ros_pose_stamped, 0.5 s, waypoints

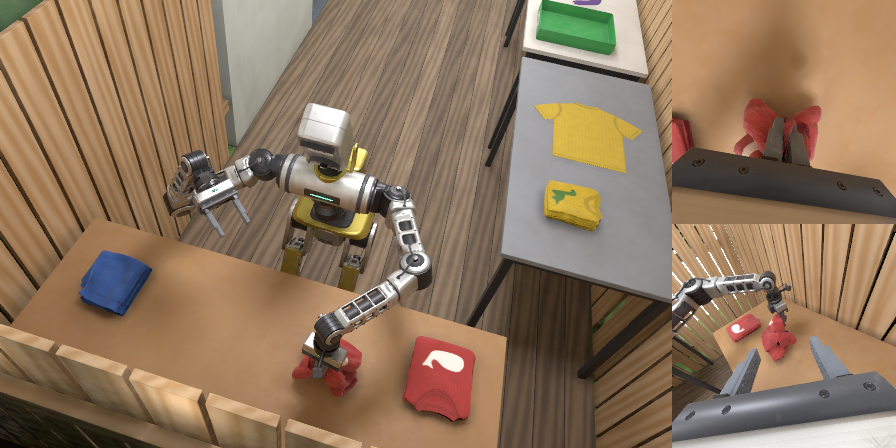R 375 -170 1201, 50 76 -42, 84 -55 0, 69. L 573 165 944, 10 -2 -100, -17 -98 0, 6. Base. Camera 1151 289 2322, -61 -14 -78, -31 95 7
right_pose: {position: {x: 0.3746, y: -0.1700, z: 1.2015}, orientation: {x: -0.742, y: -0.401, z: -0.474, w: 0.255}}
right_gripper: {position: 0.0694}
left_pose: {position: {x: 0.5726, y: 0.1653, z: 0.9435}, orientation: {x: 0.995, y: -0.088, z: 0.049, w: 0.005}}
left_gripper: {position: 0.0060}
base: {forward: 0.0000, left: 0.0000, turn_left: 0.000}

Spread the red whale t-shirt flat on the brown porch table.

right_pose: {position: {x: 0.3746, y: -0.1700, z: 1.2481}, orientation: {x: -0.741, y: -0.401, z: -0.474, w: 0.255}}
left_pose: {position: {x: 0.5726, y: 0.1653, z: 0.9914}, orientation: {x: 0.995, y: -0.088, z: 0.049, w: 0.005}}
left_gripper: {position: 0.0063}
